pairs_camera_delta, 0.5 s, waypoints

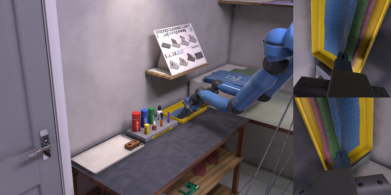R 383 50 2334, -45 62 65, -61 -74 28, 3. L 247 107 2188, -45 62 65, 62 74 -28, 2. Base. Camera 938, 0 -93 -36

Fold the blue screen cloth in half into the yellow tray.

R: position x=+1 y=-2 z=-1 grip=+15 | L: position x=+1 y=-2 z=-2 rotation rx=+0.0 ry=+0.0 rz=-0.1 grip=+16 | base forward=+0 left=+0 turn_left=+0.0
